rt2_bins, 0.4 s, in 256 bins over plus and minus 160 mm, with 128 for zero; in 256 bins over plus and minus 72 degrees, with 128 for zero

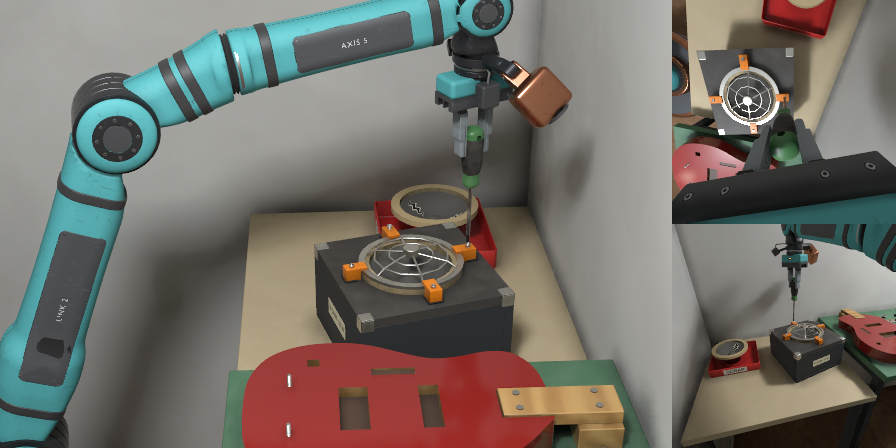R 740 -297 1102, 0 0 -100, 99 -13 0, 31. Base. Camera -357 -1456 1814, 52 72 -47, 81 -59 -2

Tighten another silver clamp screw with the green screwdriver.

0 129 127 128 128 128 213 203 128 128 128
